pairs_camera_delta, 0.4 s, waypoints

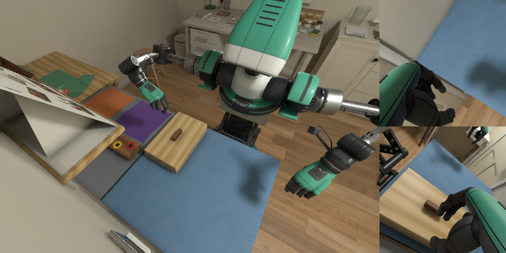R -142 -88 804, 3 64 77, 84 39 -36, 35, tips 15 22 125, 24 72 126, 6 72 125, -10 40 66, -22 39 59. L 363 210 602, 2 64 77, 88 -37 29, 18, tips 15 -24 124, 15 -70 126, 7 -43 74, -10 -40 66, -22 -39 59. Base. Camera 1534, -3 -64 -77

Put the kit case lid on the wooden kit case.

R: position x=+0 y=+1 z=+1 rotation rx=+0.1 ry=+0.0 rz=+0.0 grip=+1 thumb thumb_x=+0 thumb_y=-1 thumb_z=+0 index index_x=+0 index_y=+0 index_z=+0 middle middle_x=+0 middle_y=+0 middle_z=+0 ring ring_x=+0 ring_y=+0 ring_z=+0 little little_x=+0 little_y=+0 little_z=+0 | L: position x=+0 y=+0 z=+0 rotation rx=+0.0 ry=+0.1 rz=+0.1 grip=+1 thumb thumb_x=-1 thumb_y=-1 thumb_z=+0 index index_x=+0 index_y=+0 index_z=+0 middle middle_x=+0 middle_y=+0 middle_z=+0 ring ring_x=+0 ring_y=+0 ring_z=+0 little little_x=+0 little_y=+0 little_z=+0
